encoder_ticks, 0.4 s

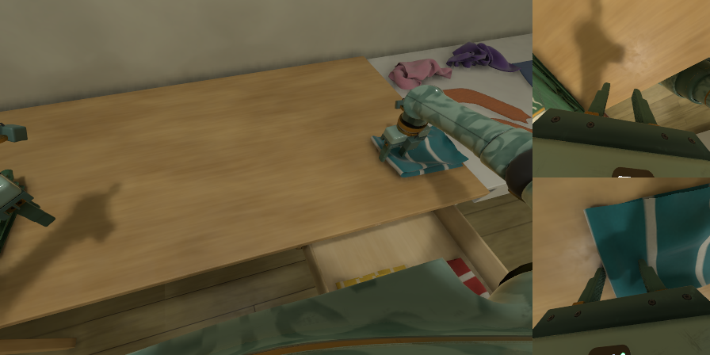R joints 46 53 -48 59 88 -90 27, 478 -532 818, 0 -9 -100, -1 -100 9, 58. L joints 80 69 -81 112 116 -106 31, 419 351 992, 0 1 -100, -71 -71 0, 39. Torso joints 370. Base. Head -15 56. Camera 124 -18 1395, 54 -14 -83, -26 -97 0
2572,2651,1506,2720,3049,1020,2355,58,2960,2838,1126,3327,3370,845,2402,39,370,0,0,2048,1877,2686

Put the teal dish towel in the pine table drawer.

2569,2645,1505,2708,3040,1032,2345,58,2961,2837,1126,3327,3371,844,2402,39,370,0,0,2048,1878,2685
